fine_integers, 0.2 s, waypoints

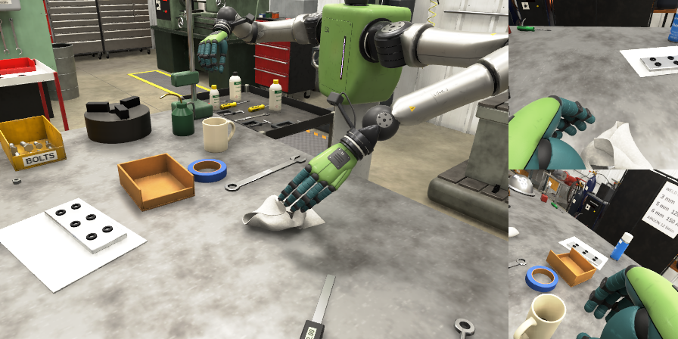R 477 -119 1136, 8 37 -93, 70 64 32, 25, tips 15 27 124, 21 66 125, 4 67 126, -13 67 121, -28 70 110. L 462 489 991, 38 -46 -80, -79 -61 -3, 85, tips 15 3 125, 21 -98 126, 4 -97 126, -13 -97 122, -27 -94 107. Camera 799 1168 1398, -30 -85 -43, -94 33 1
47701,-11877,113567,-11677,-27858,-5817,2462,1520,2697,12415,2099,6629,12506,414,6689,12561,-1252,6700,12146,-2759,6952,10961,46173,48907,99150,24734,-12385,8386,8518,1474,303,12468,2092,-9777,12579,369,-9653,12581,-1266,-9670,12192,-2721,-9410,10736

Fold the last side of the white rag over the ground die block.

47690,-11884,113568,-11677,-27860,-5815,2456,1517,2704,12415,2101,6625,12507,397,6670,12641,-1250,6691,12132,-2755,6966,10962,46060,49086,100136,23791,-14045,8066,9600,1481,1042,12342,2092,-10377,12479,371,-10467,12471,-1263,-10463,12190,-2721,-10210,10336
